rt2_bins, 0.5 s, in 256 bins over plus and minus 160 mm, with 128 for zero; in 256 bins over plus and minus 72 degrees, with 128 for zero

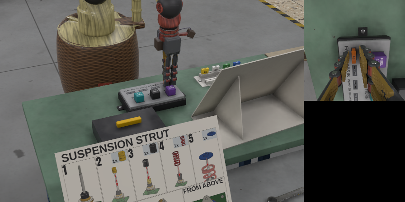R 549 184 889, -2 0 -100, 99 14 -2, 23. Camera 1930 -206 1745, -81 19 -55, 23 97 0

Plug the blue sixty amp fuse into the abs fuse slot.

0 126 137 162 130 121 128 211
